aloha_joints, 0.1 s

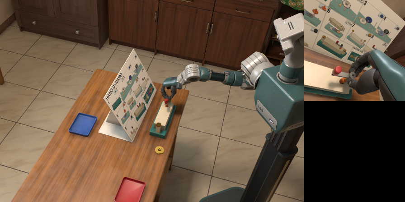R joints -34 26 39 126 19 -75 42, 290 -476 144, 5 4 -100, 60 -80 0, 10, tips 15 35 124, 24 60 125, 7 58 125, -10 43 55, -22 42 51. Torso joints 804. Base. Camera 983 747 1481, -31 -64 -70, -92 39 6
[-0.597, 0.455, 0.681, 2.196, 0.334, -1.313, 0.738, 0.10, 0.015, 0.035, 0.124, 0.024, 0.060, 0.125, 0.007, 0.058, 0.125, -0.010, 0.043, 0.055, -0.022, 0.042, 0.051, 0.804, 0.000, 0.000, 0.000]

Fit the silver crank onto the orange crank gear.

[-0.605, 0.439, 0.685, 2.185, 0.343, -1.285, 0.732, 0.00, 0.016, 0.043, 0.122, 0.023, 0.055, 0.123, 0.006, 0.053, 0.123, -0.011, 0.043, 0.055, -0.022, 0.042, 0.051, 0.804, 0.000, 0.000, 0.000]
